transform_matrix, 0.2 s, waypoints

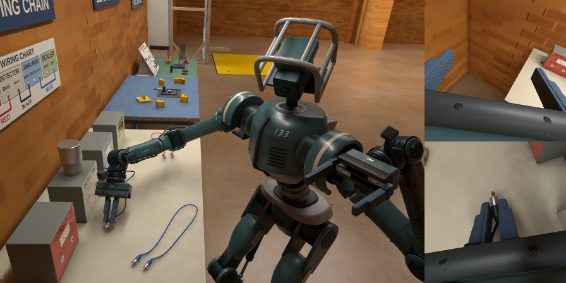R 595 -202 38, 40 54 -74, 81 -59 0, 11. L 315 393 404, 97 -6 -24, -8 -100 -5, 110. Base. Camera 817 704 755, -51 -75 -43, -84 55 5
right matrix: 0.442 0.805 0.396 0.595 0.598 -0.593 0.539 -0.202 0.669 -0.002 -0.743 0.038; gripper: 0.011
left matrix: 0.241 -0.077 0.968 0.315 -0.063 -0.996 -0.063 0.393 0.968 -0.046 -0.245 0.404; gripper: 0.110
base: 0.000 0.000 0.000

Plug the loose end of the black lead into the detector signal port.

right matrix: 0.530 0.702 0.475 0.587 0.521 -0.712 0.471 -0.210 0.669 -0.002 -0.743 0.051; gripper: 0.000
left matrix: 0.241 -0.076 0.967 0.315 -0.063 -0.996 -0.063 0.393 0.968 -0.046 -0.245 0.404
